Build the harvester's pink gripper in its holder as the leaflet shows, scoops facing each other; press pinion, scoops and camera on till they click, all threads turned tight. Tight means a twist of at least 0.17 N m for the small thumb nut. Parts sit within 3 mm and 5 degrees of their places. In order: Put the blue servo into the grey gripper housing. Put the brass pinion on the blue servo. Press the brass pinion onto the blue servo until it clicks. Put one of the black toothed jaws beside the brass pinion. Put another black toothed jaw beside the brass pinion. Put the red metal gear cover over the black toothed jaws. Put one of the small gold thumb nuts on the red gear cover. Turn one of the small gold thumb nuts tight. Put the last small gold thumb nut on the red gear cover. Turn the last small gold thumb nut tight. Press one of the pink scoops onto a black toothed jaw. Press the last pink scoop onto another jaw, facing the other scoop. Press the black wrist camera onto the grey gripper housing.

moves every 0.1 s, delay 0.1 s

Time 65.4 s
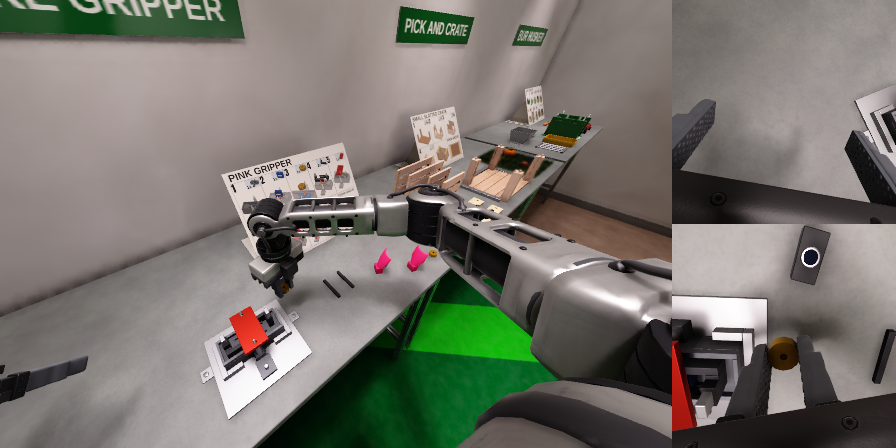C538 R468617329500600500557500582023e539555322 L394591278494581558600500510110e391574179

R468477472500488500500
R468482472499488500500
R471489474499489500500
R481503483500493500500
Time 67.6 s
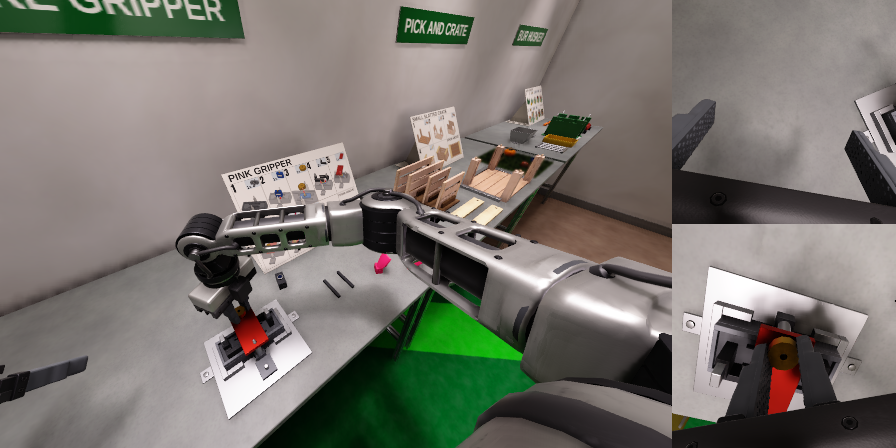C538 R449614312500600500536500593022e521554317 L394591278494581559600500510110e391574179

hold
R500502500500522500500
R500502500500544500500
R500502500500554500500
R500502500500555500500
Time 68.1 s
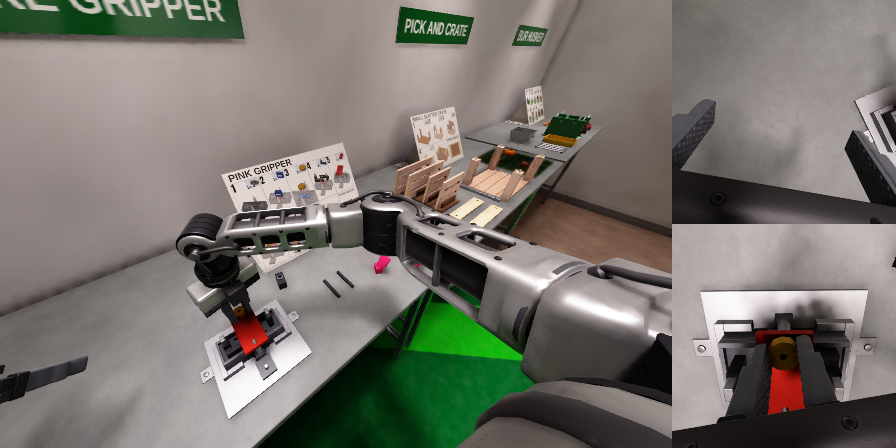C538 R449614312500600500569500572022e521555316 L394591278494581559600500510110e391574179

R500502500500555499500
R501502500500555499500
R501502501500556500500
R501502501500556499500
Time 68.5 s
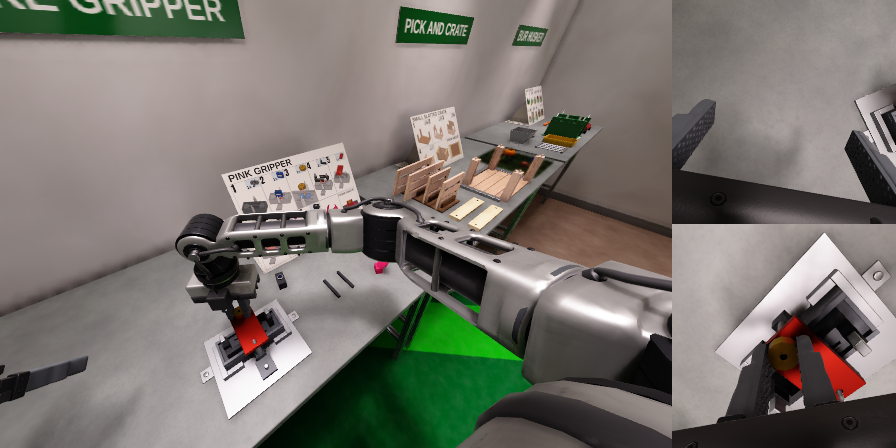C538 R449614312499600500600501500022e521558315 L394591278494581558600500510110e391574179

R501501500500556499500
R501501500500555499500
R502501500500555499500
R502501500500552499500
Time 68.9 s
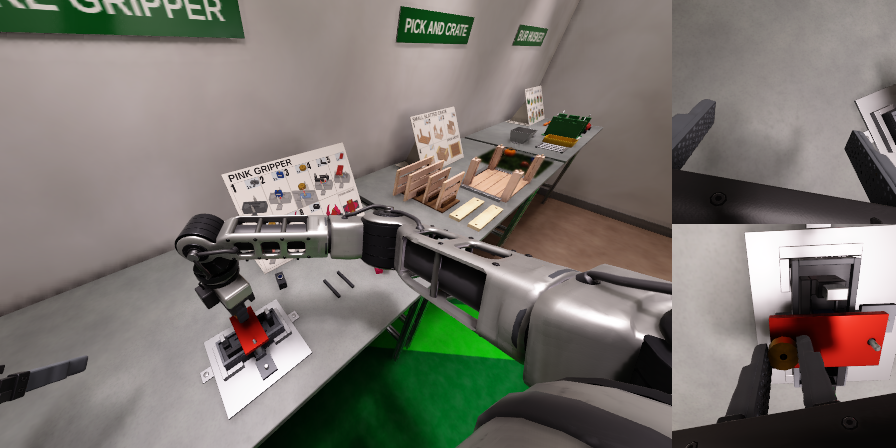C538 R449614312499600500569500428022e521561314 L394591278494581558600500510110e391574179

R502501500499533499500
hold
hold
hold
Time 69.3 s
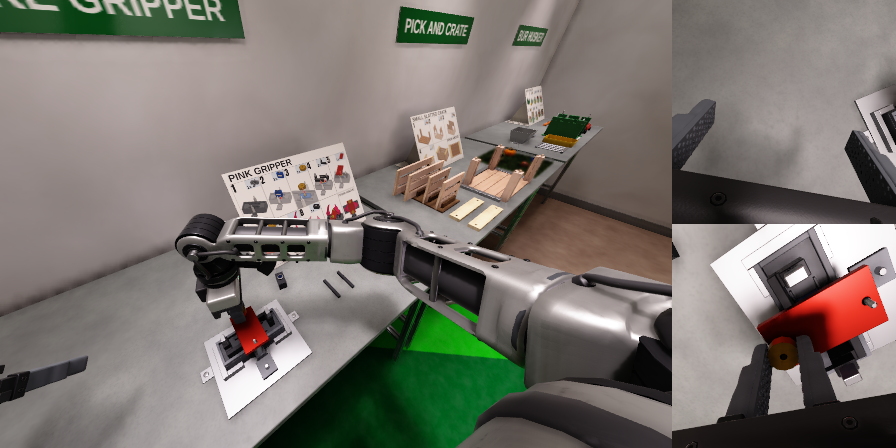C538 R449614312499600500537500407022e521563313 L394591278494581559600500510110e391574179

R502501499500500499510
R502501499500500499509
R501501500499500500500
hold
R500500500500488500500
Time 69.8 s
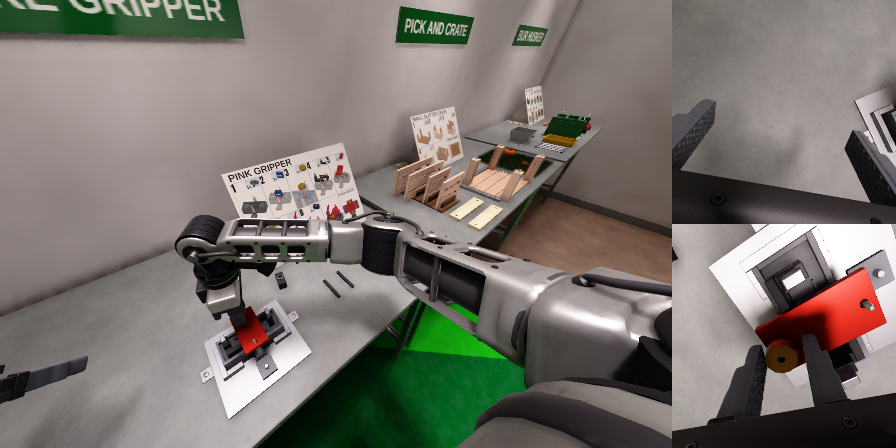C538 R449615312500600500536500407031e521564313 L394591278494581558600500510110e391574179

R500500500500467500500
R500500500500451500500
R500500500500446500500
R500500500500445500500
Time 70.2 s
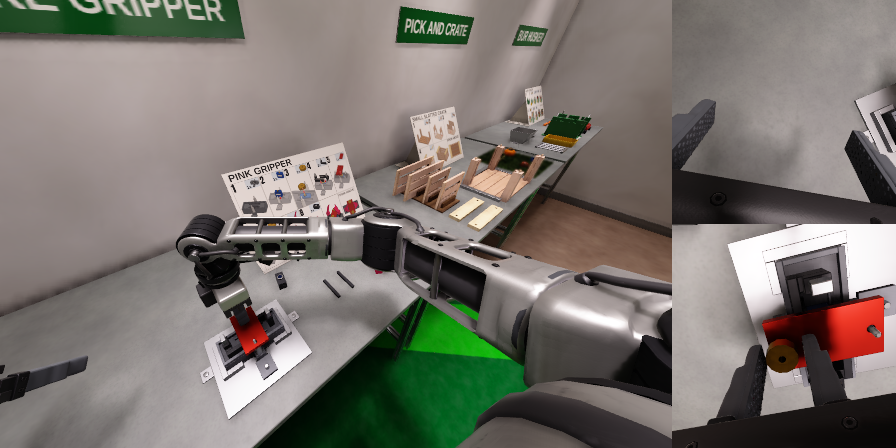C538 R449615312500600500571500429031e521562314 L394591278494581558600500510110e391574179

R500500500500445500500
R500500500500445500500
R500500500500445501500
R500500500500446501500
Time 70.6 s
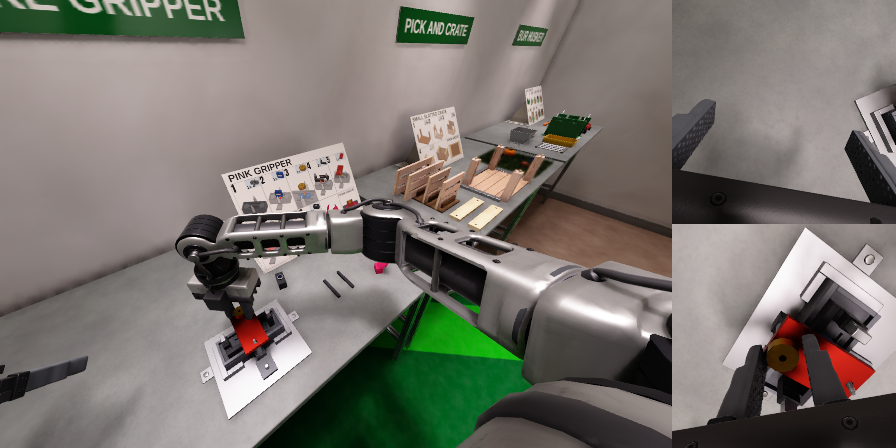C538 R449615312500600500600500502031e521558315 L394591278494581558600500510110e391574179

R500499500500446500500
R500500500500445500500
R500500500500445500500
R500500500500445500500
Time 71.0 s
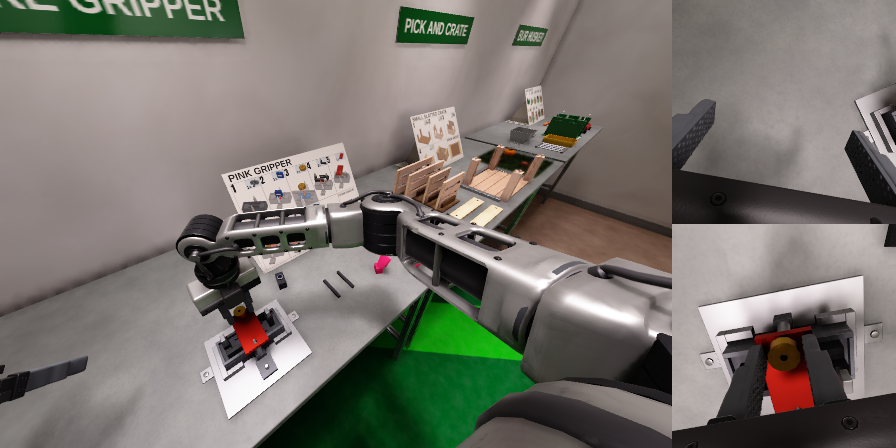C538 R449615312500600500568500573031e521555316 L394591278494581558600500510110e391574179

R500500500500445500500
R500500500500445500500
R500500500500445500500
R500500500499445500500
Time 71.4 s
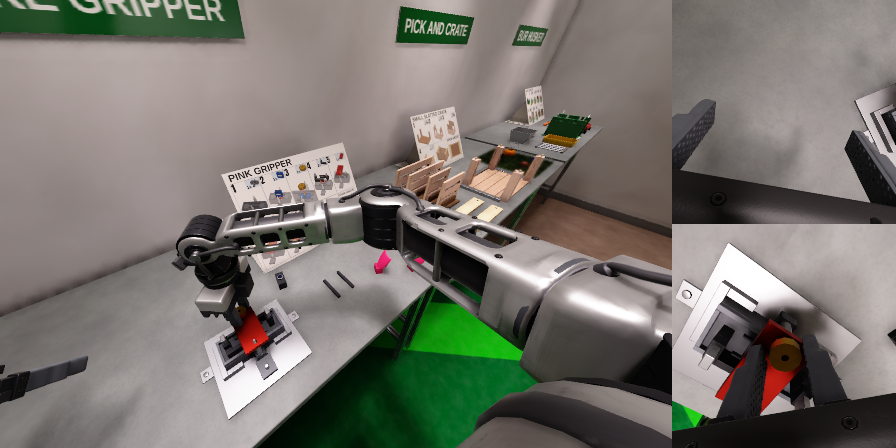C538 R449615312500600500494500600031e521552317 L394591278494581558600500510110e391574179

R500499500499446500500
R500500500500446500500
R500500500500445501500
R499500500500445501500
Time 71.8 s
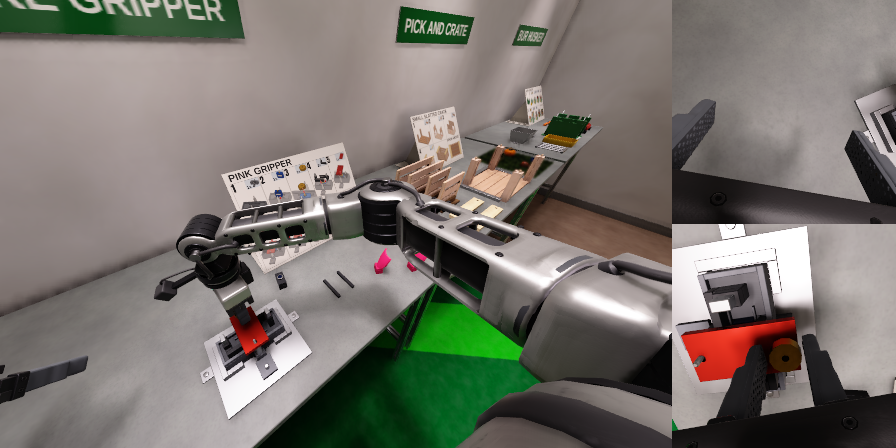C538 R449615312500600500424500565031e520550317 L394591278494581558600500510110e391574179

R500500500500445500500
R500500500500445500500
R500500500500445500500
R500500500500445500500
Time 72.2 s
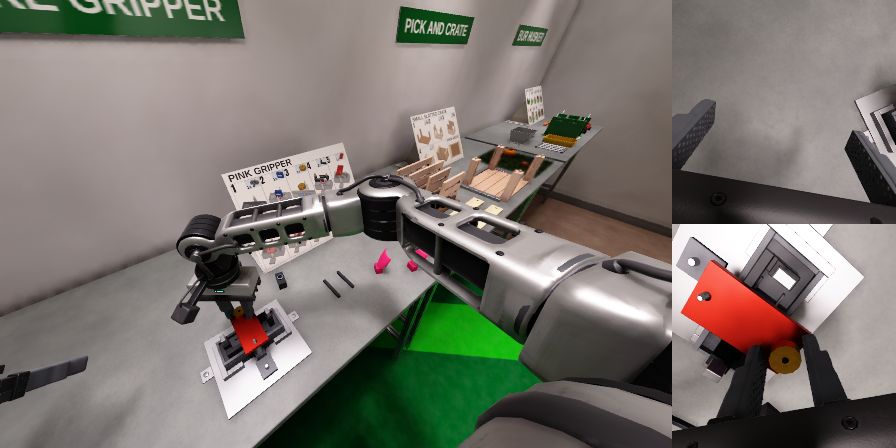C538 R449615312500600500401500490031e520548318 L394591278494581558600500510110e391574179

R500500500500445500500
R500500500500458500500
R500500500500479500500
hold
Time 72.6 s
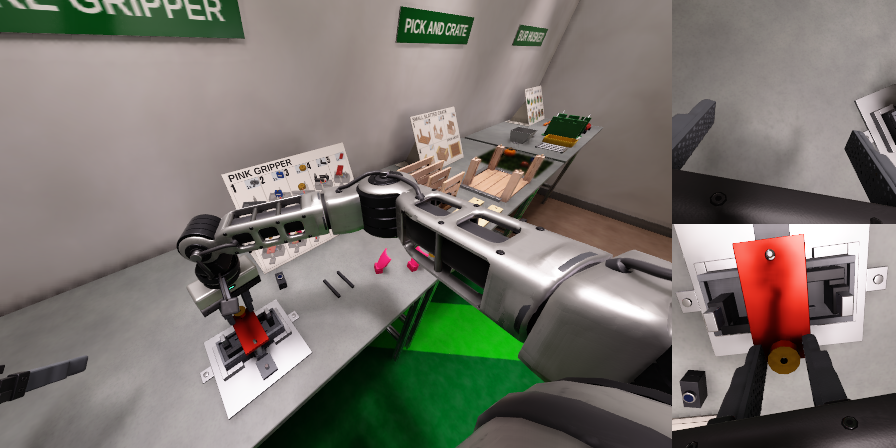C538 R449615312500600500434500425031e520547318 L394591278494581558600500510110e391574179

hold
R500500500500500500485
hold
hold
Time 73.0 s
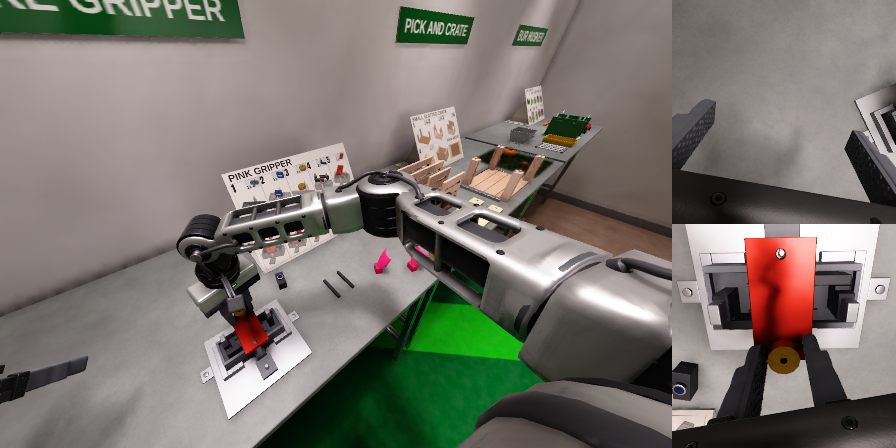C538 R449615312500600500438500422030e520547318 L394591278494581558600500510110e391574179

hold
R500500500500513500500
R500500500500534500500
R500500500500549500490
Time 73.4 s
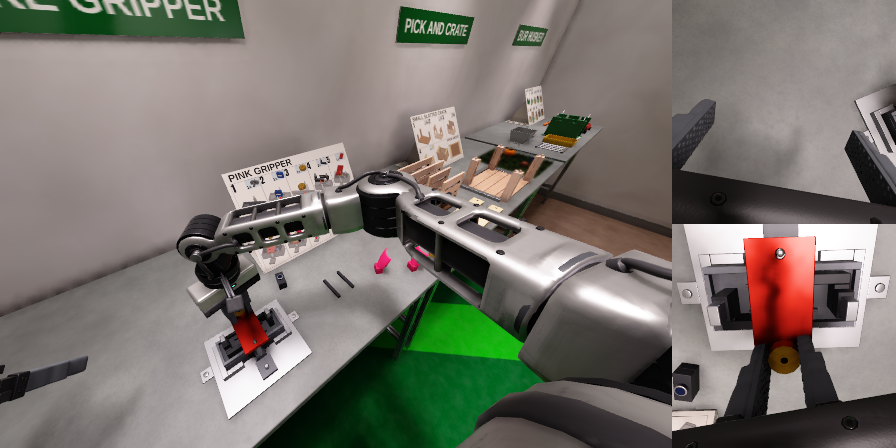C538 R449615312500600500433500426024e520547318 L394591278494581558600500510110e391574179

R500500500500554500500
R500500500500555500500
R501500500500555499500
R501500500500555499500
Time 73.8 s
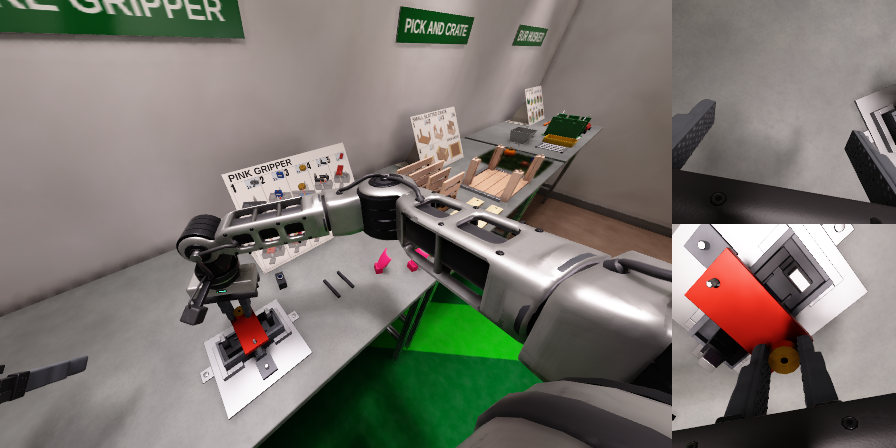C538 R449615312500600500400500492024e520548318 L394591278494581558600500510110e391574179

R501500500500555500500
R501500500500555500500e501508499
R501500500500554499500
R501500500499554499500
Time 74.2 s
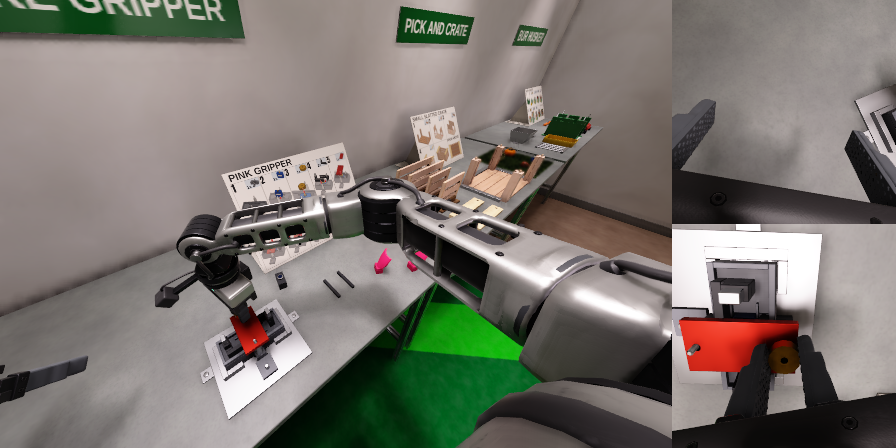C538 R449615312500600500426500567024e521550317 L394591278494581558600500510110e391574179

R501500499500555500500
R501500499500555500500
R501500499499555499500
R501500499499555499500
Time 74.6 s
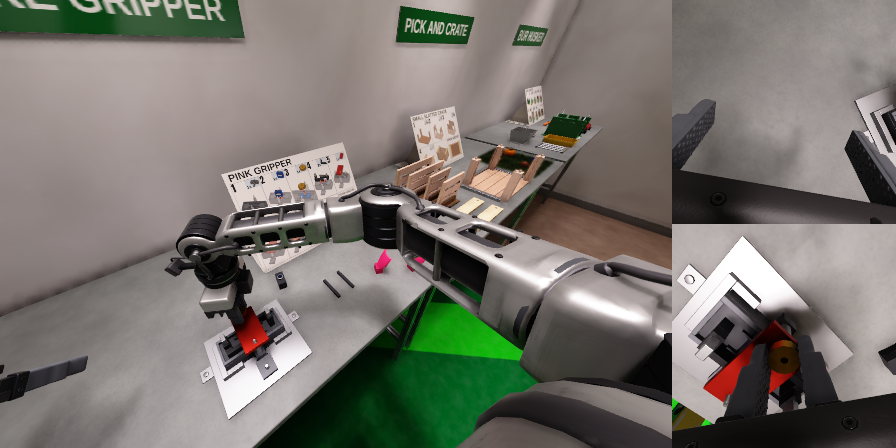C538 R449615312499600500496500600024e521553317 L394591278494581558600500510110e391574179

R501500499500555500500
R501500498500555500500
R501500498499555499500
R501500498499554499500
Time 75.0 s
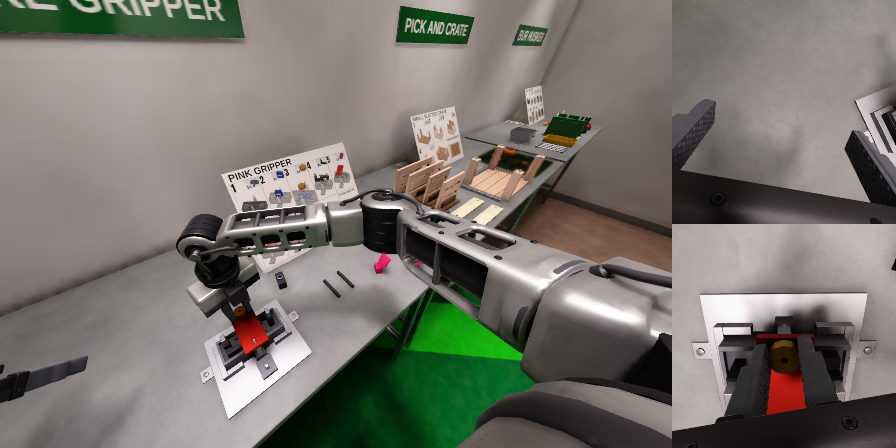C538 R449615312500600500570500572024e521555316 L394591278494581558600500510110e391574179

R501500498500554500500
R501500498500555500500
R501500498499555500500
R500500498499555500500
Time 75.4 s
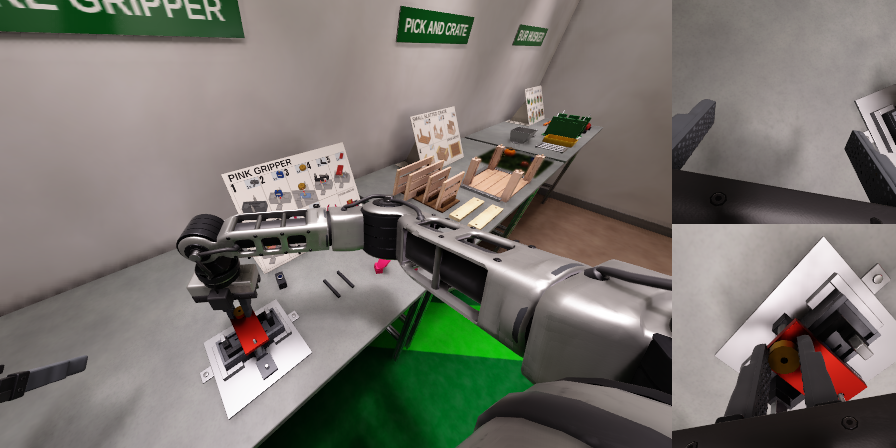C538 R449615312500600501600500499024e521557316 L394591278494581558600500510110e391574179

R500500498499555500500
R500499498499554500500
R500499498499554500500
R500499498499543500500
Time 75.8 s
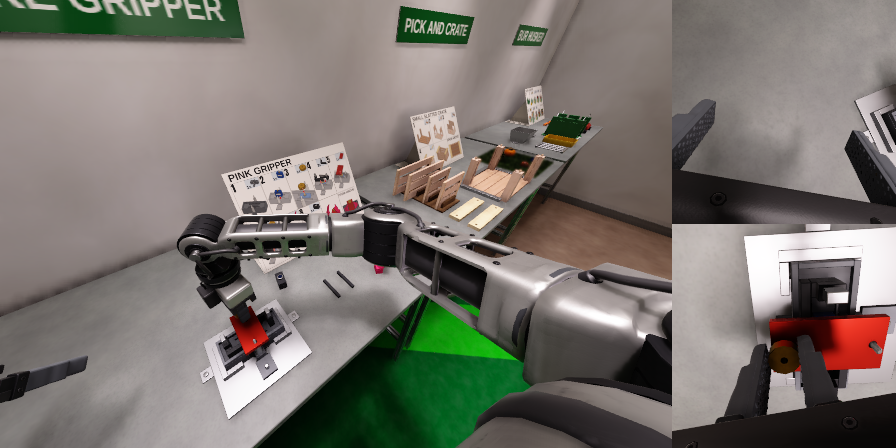C538 R449615312500600500569500428024e522561314 L394591278494581558600500510110e391574179

R500499498499522500500
hold
hold
R500499498500499500510
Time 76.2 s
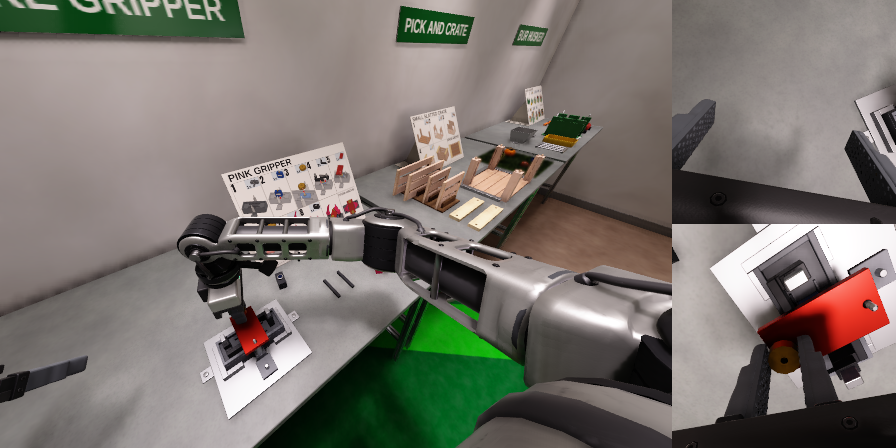C538 R449615312500600500535500406024e522562314 L394591278494581558600500510110e391574179

R500499498500499500507
hold
hold
R499500501499496500500
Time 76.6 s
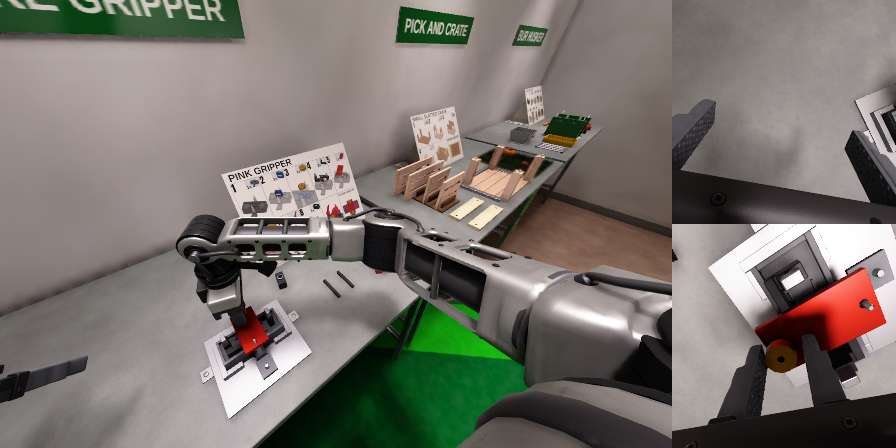C538 R449615312500600500536500407031e521562314 L394591278494581559600500510110e391574179

R499500501500478500500
R500500500500457500500
R501500500500447500500
R500500500500446500500
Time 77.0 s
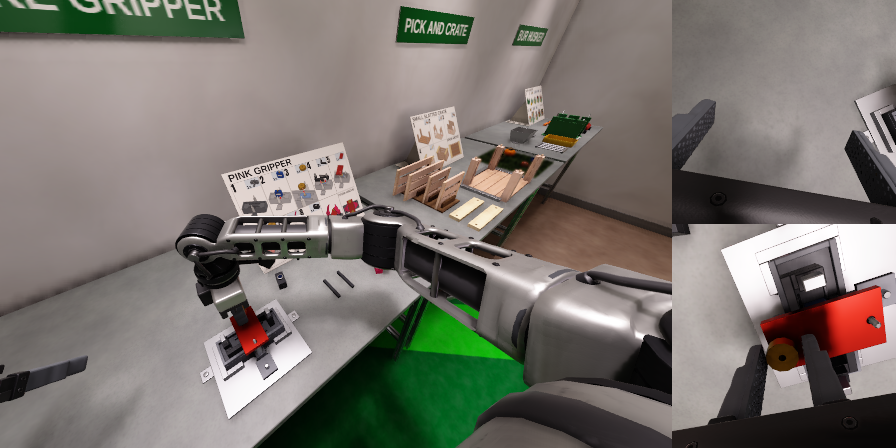C538 R449615312500600500564500423031e521561314 L394591278494581558600500510110e391574179

R500500500500445500500
R500500500500445500500
R500500500500445500500
R500500500500445500500
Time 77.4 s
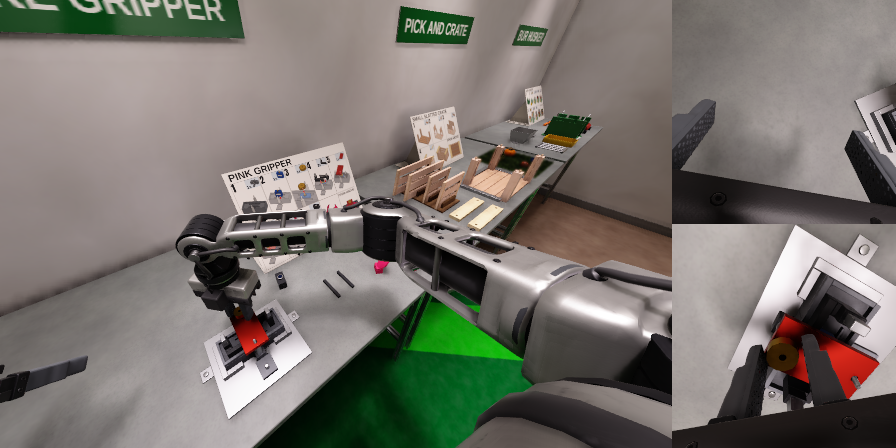C538 R449615312500600500600500492031e521557316 L394591278494581558600500510110e391574179

R500500500500445501500
R500500500500446501500
R500500500500446500500
R500500500500445500500
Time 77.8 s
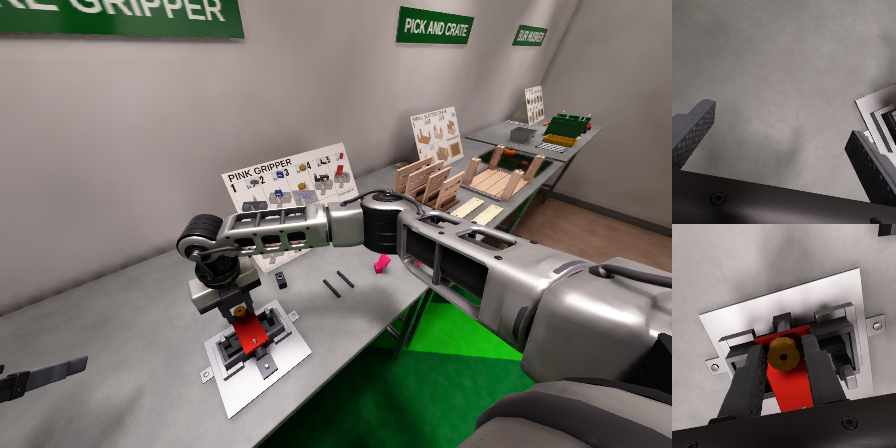C538 R449615312500600500575500566031e521554317 L394591278494581558600500510110e391574179

R500500500500445500500
R500500500500445500500
R500500500500445500500
R500500500500445500500
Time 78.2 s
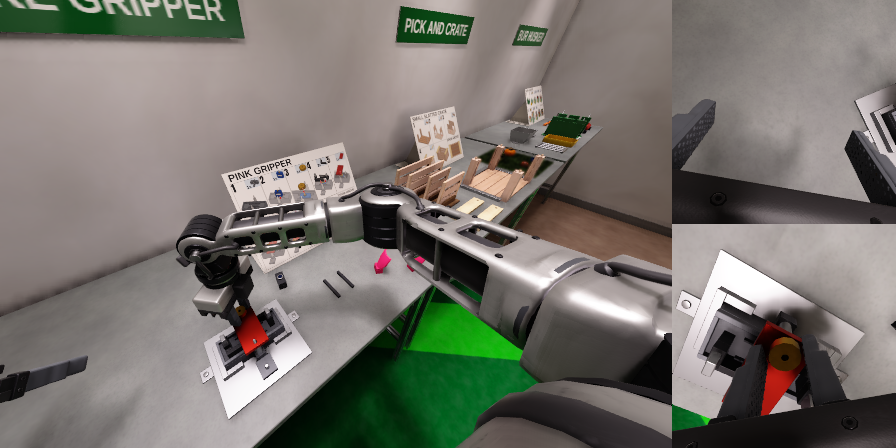C538 R449615312500600500504500600031e521552317 L394591278494581558600500510110e391574179

R500500500500445500500
R500500500499446500500
R499500500499446500500
R500500500500445500500
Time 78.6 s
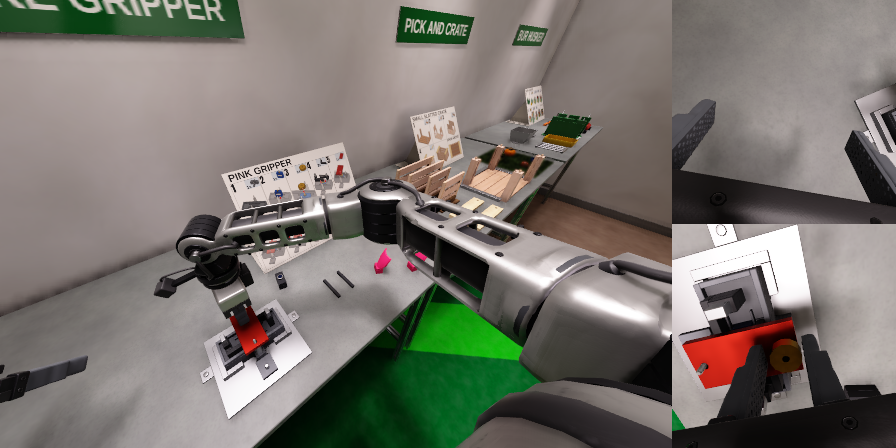C538 R449615312500600500431500572031e520550318 L394591278494581558600500510110e391574179

R500500500500445501500
R500499500500445501500
R500500500500445500500
R500500500500445500500
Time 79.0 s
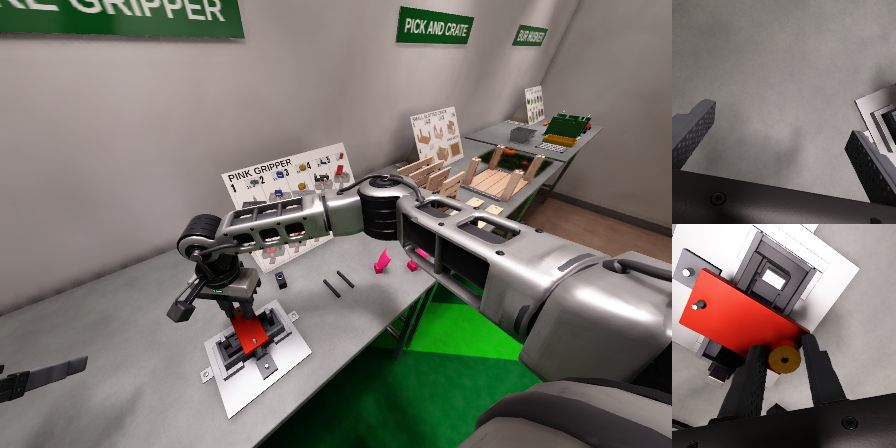C538 R449615312500600500400500500031e520548318 L394591278494581558600500510110e391574179

R500500500500445500500
R500500500500449500500
R500500500500468500500
R500500500500488500500
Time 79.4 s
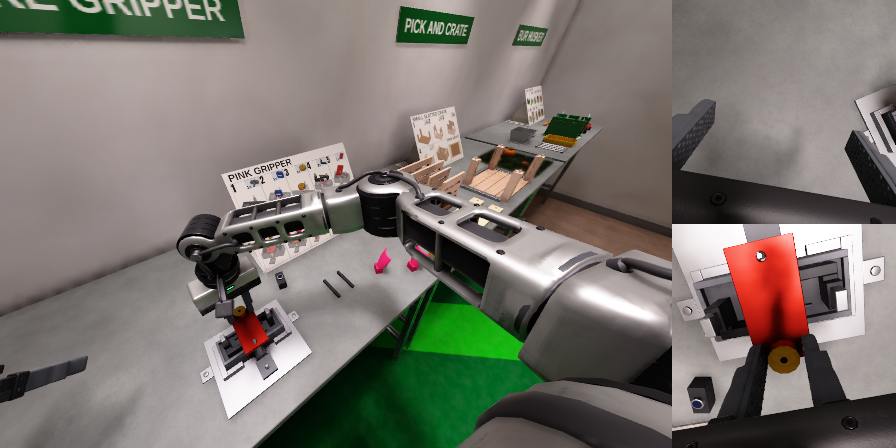C538 R449615312500600500430500429031e520547318 L394591278494581558600500510110e391574179

hold
R500500500500500500485
hold
hold
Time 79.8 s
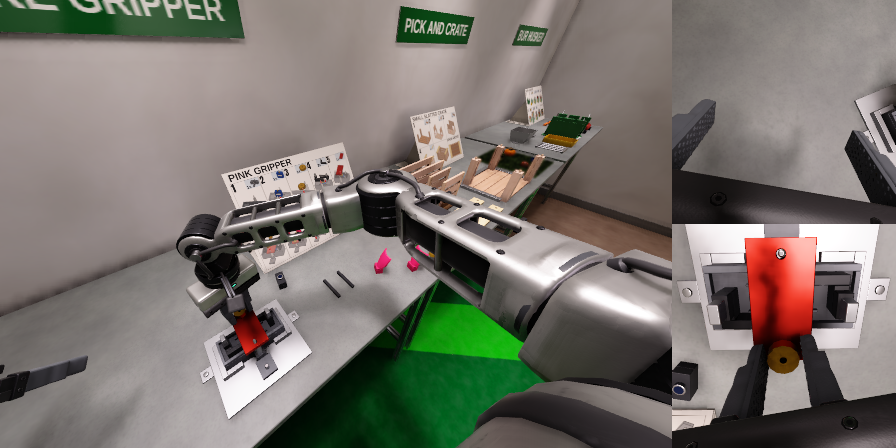C538 R449615312500600500438500422024e520547318 L394591278494581558600500510110e391574179

hold
R500500500500504500500
R500500500500523500500
R500500500500543500500
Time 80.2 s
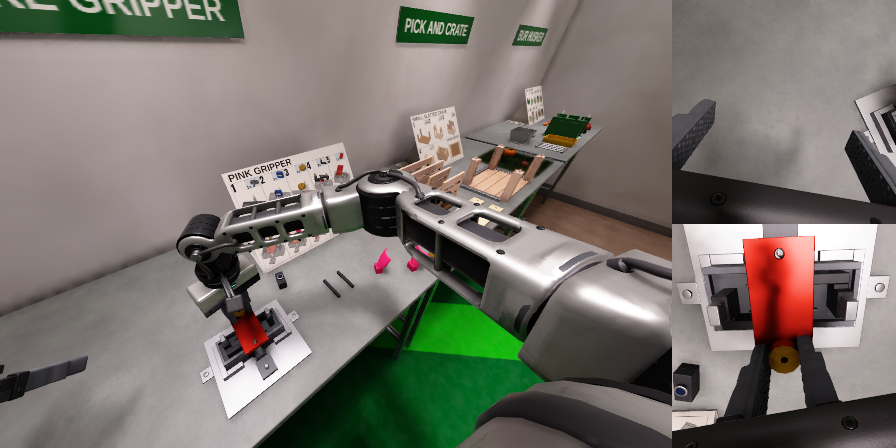C538 R449615312500600500433500426024e520547318 L394591278494581558600500510110e391574179

R500500500500553500500
R500500500500554500500
R500500500500554499500
R501500500500555499500e501506499
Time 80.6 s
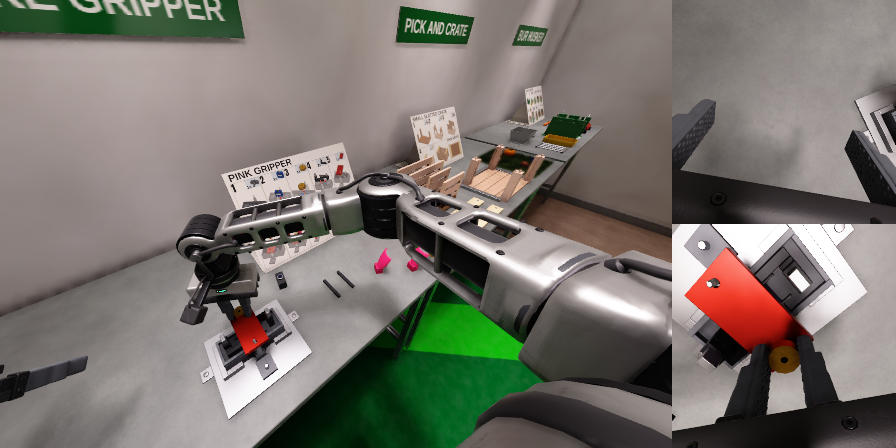C538 R449615312500600500400500492024e520548318 L394591278494581558600500510110e391574179

R501500500500555500500
R501500500500555500500
R501500500500555500500
R501500500500555499500
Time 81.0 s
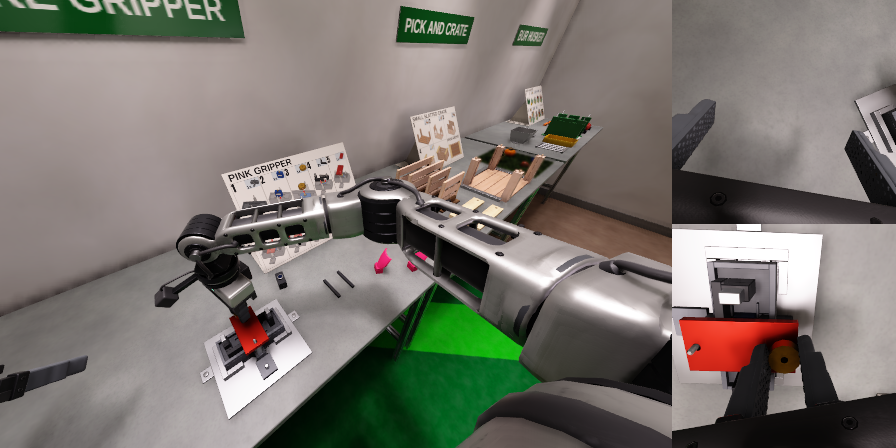C538 R449615312500600500425500566024e520550317 L394591278494581558600500510110e391574179

R501500499500555499500
R501500499500555499500
R501500499500555500500
R502500499500555500500
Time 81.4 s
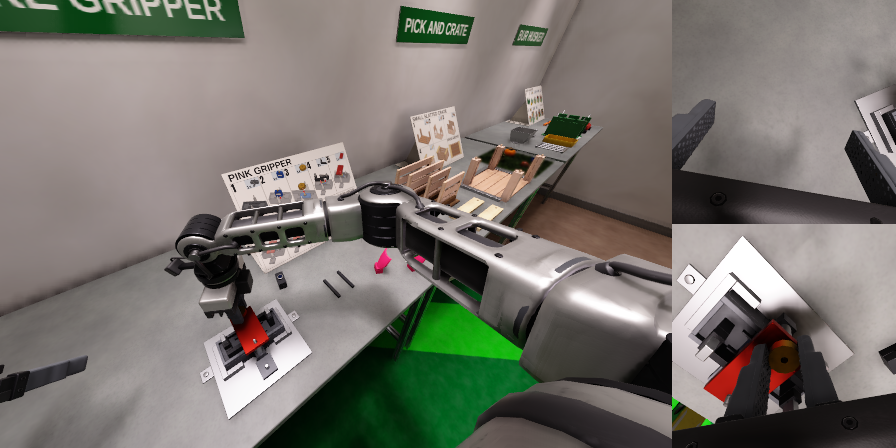C538 R449615312500600500496500600024e520552317 L394591278494581558600500510110e391574179

R502500499499555500500
R501500499499554499500
R500500499500554499500
R500500499500555500500e499510497
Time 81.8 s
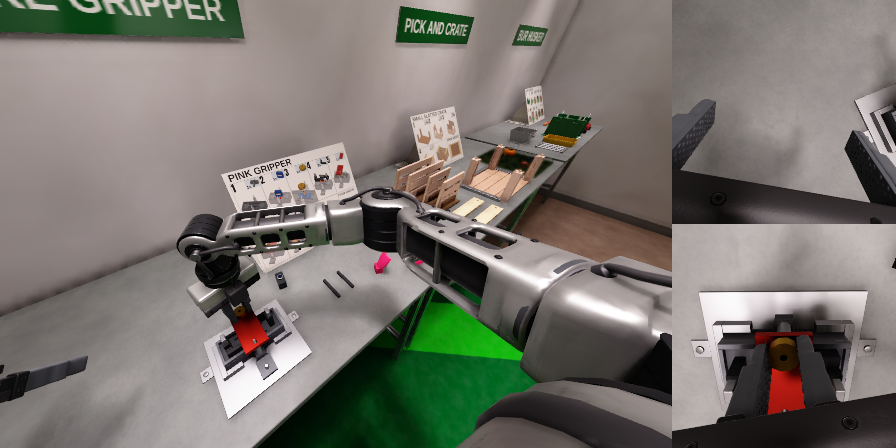C538 R449615312500600500569500572023e521554317 L394591278494581558600500510110e391574179

R500500499500555500500
R500500500500555500500
R500500500500555500500
R500500500500555500500
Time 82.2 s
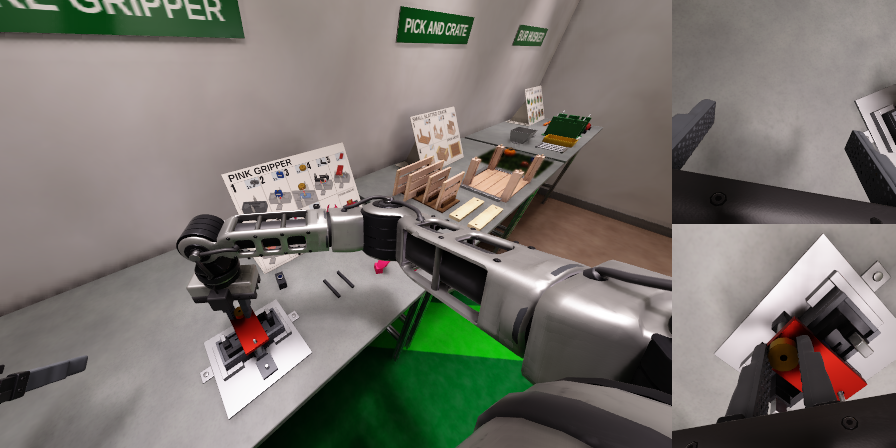C538 R449615312500600500600500500022e521558316 L394591278494581558600500510110e391574179

R500500500500555499500
R501500500500555499500
R501500500500555500500
R501500499500551500500
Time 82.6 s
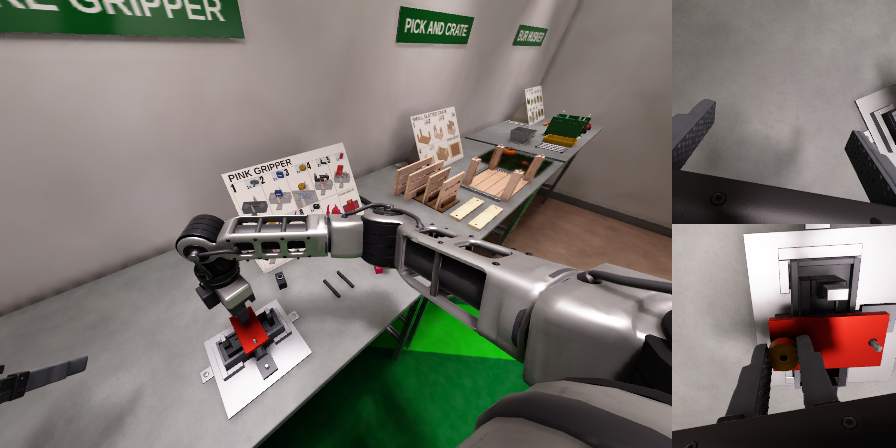C538 R449615312500600500569500427022e521561314 L394591278494581558600500510110e391574179

R501500499500532500500
R501500499499512500500
hold
hold
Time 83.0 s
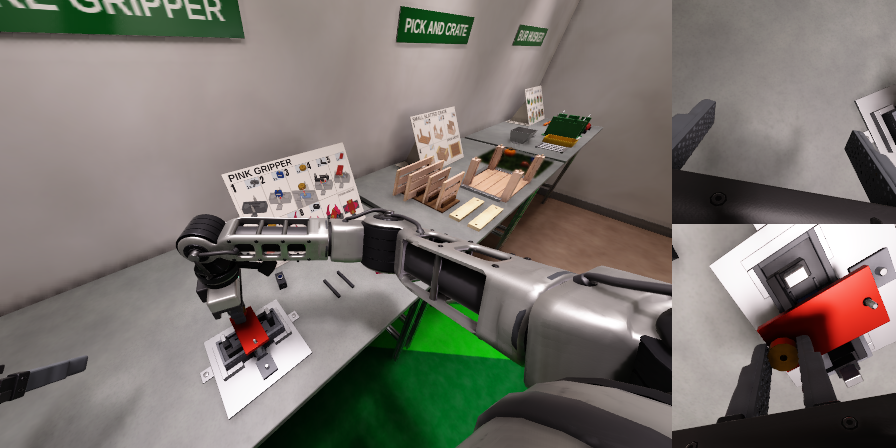C538 R449615312499600500536500407022e521563313 L394591278494581558600500510110e391574179

R501500499500499499510
R501500499500499499509
hold
hold
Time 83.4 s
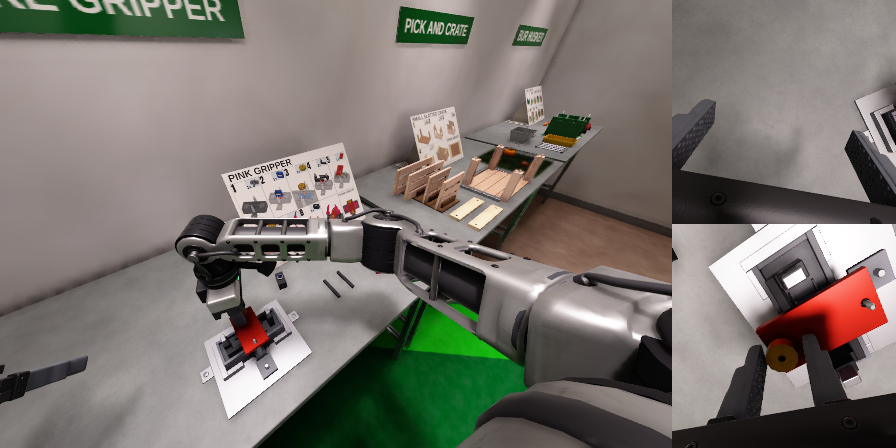C538 R449615312500600500536500407031e521563313 L394591278494581559600500510110e391574179

R500500501500489500500
R500500500500468500500
R500500500500452500500
R500499500500447500500
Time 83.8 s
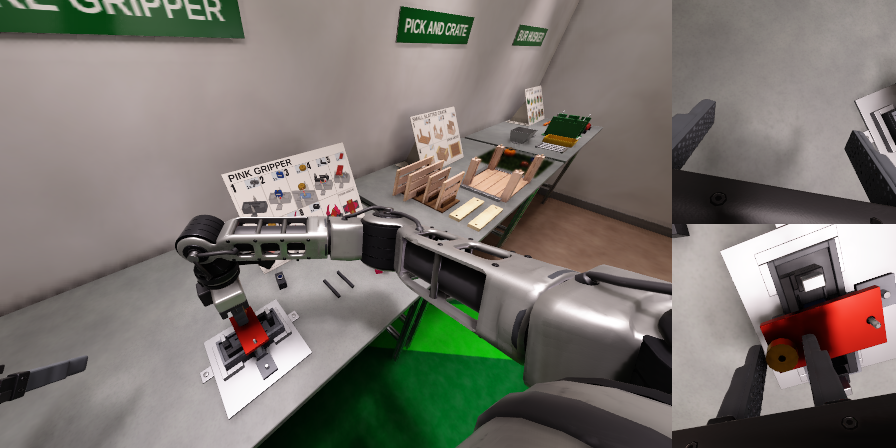C538 R449615312500600500563500422031e521562314 L394591278494581558600500510110e391574179

R500500500499447501500
R500500500499446500500
R500500500500446500500
R500500500500447501500
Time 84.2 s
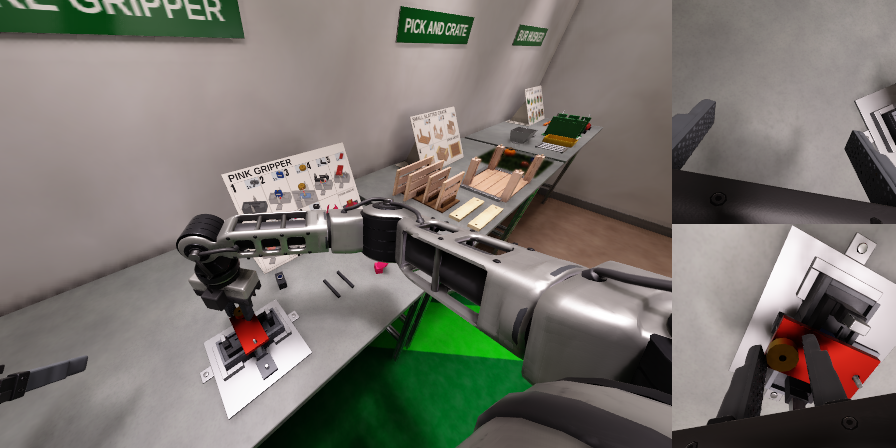C538 R449615312500600499599500490031e521558315 L394591278494581558600500510110e391574179

R500500500500447501500
R500500500500447500500
R500499500500446500500
R500499500500446500500
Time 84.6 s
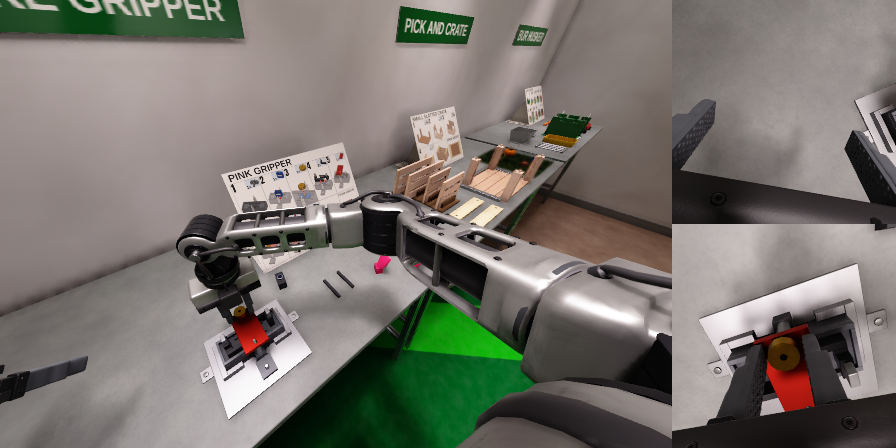C538 R449615312500600500578500563031e521555316 L394591278494581558600500510110e391574179

R500500500500447501500
R500500500500447500500
R500500500500447500500
R499500500500447500500
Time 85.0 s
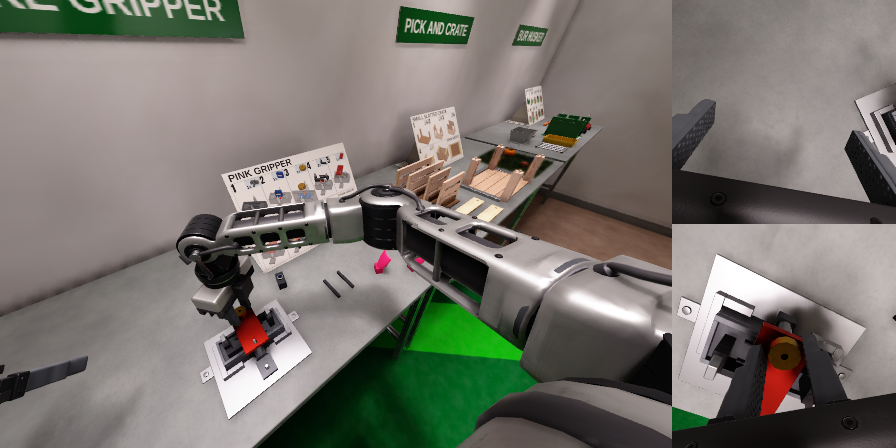C538 R449615312500600500511500599031e521553317 L394591278494581558600500510110e391574179

R500500500500446500500
R500500500500446500500
R500500500499447500500
R500500500499447500500
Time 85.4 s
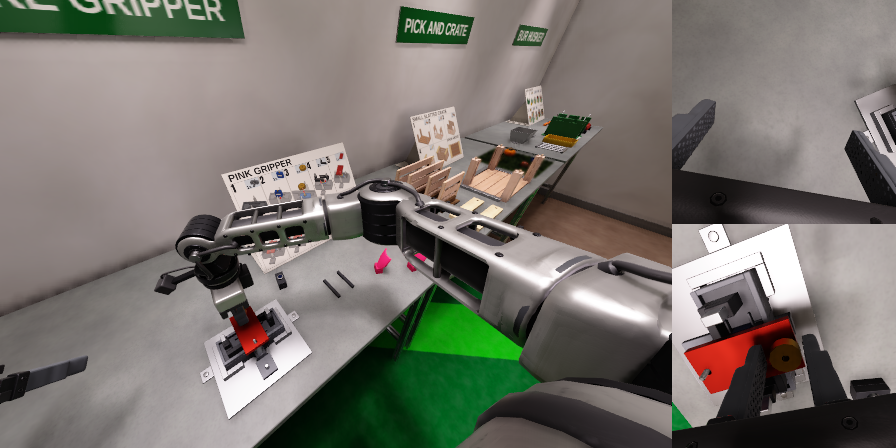C538 R449615312500600500437500578031e520550317 L394591278494581558600500510110e391574179

R500500500500447501500
R500500500500446501500
R500500500500446500500
R500500500500447500500
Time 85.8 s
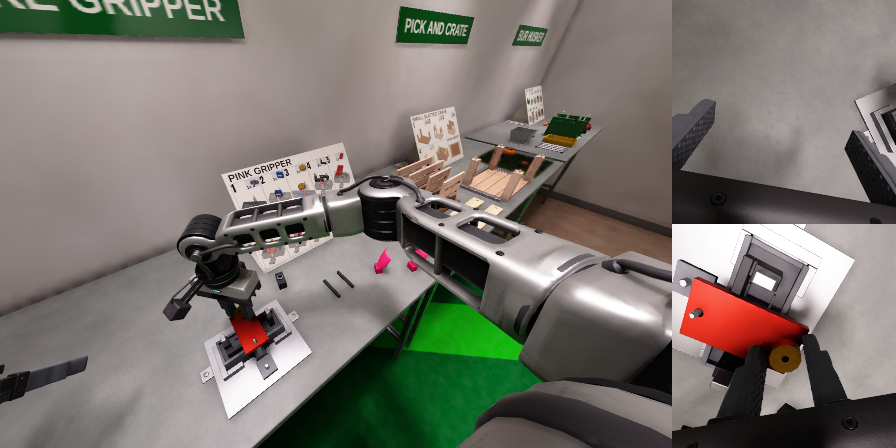C538 R449615312500600500401500510031e520549318 L394591278494581558600500510110e391574179

R500500500500459500500
R500500500500479500500
hold
hold
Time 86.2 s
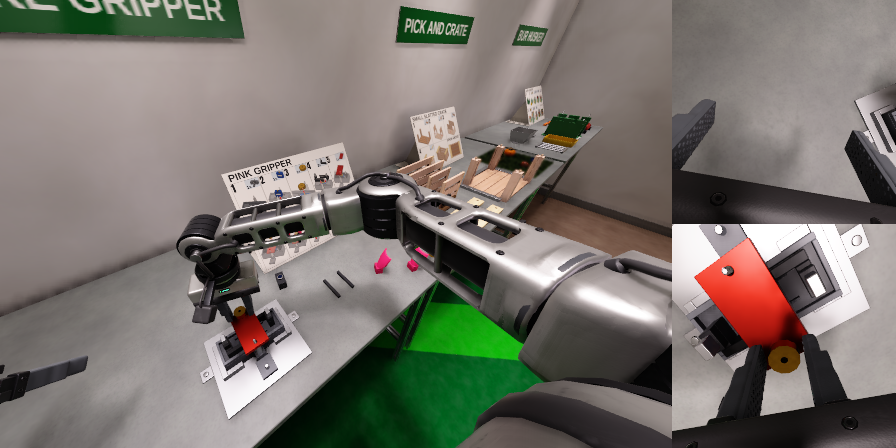C538 R449615312500600500407500463031e520548318 L394591278494581558600500510110e391574179

R500500500500501500484
hold
R500500500500500500500
hold
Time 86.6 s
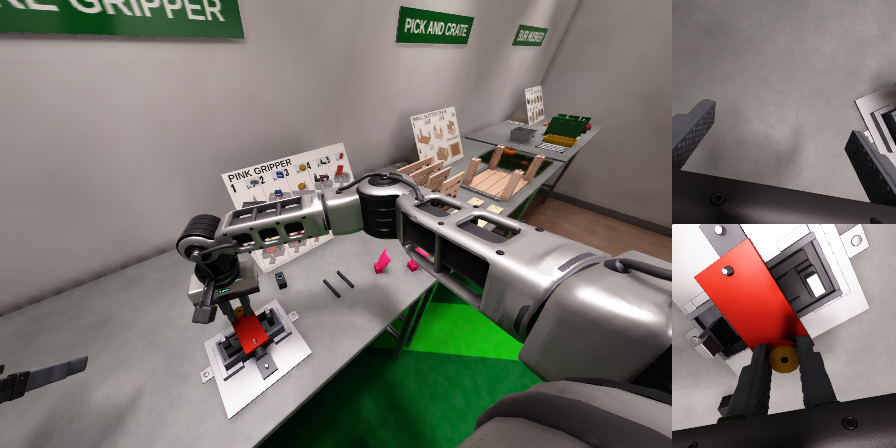C538 R449615312500600500407500464022e520548318 L394591278494581558600500510110e391574179

R500500500500512500500
R500500500500532500500
R500500500500547500500
R501500500500553500500
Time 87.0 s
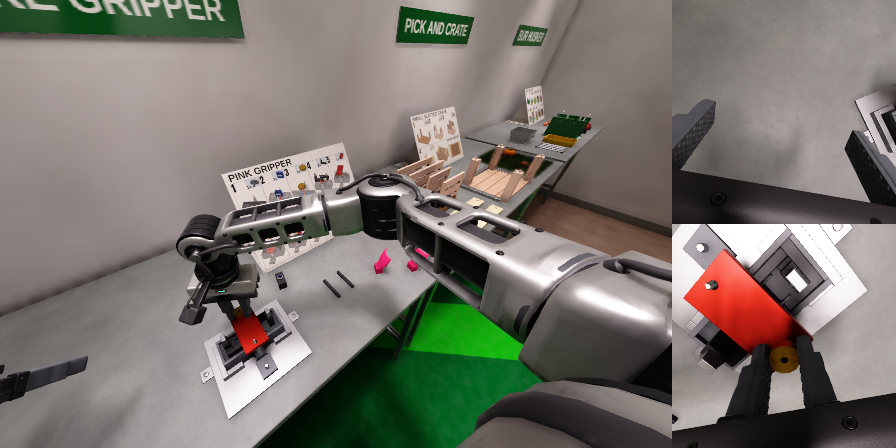C538 R449615312500600500400500493022e520548318 L394591278494581558600500510110e391574179

R501500500500554500500
R501500500500554499500
R501500500500553499500
R501500500500553500500
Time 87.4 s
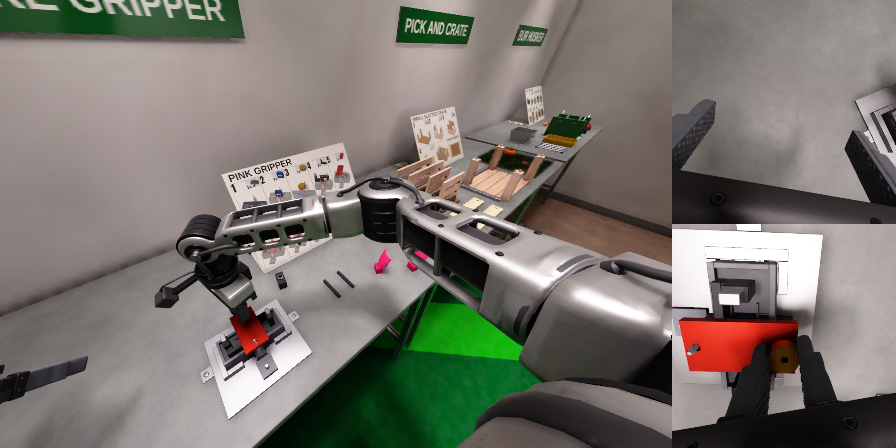C538 R449615312500600500425500566022e520549318 L394591278494581558600500510110e391574179

R501500500500554500500
R501500499499554499500
R502500499499553499500e500509498
R502500499500553499500
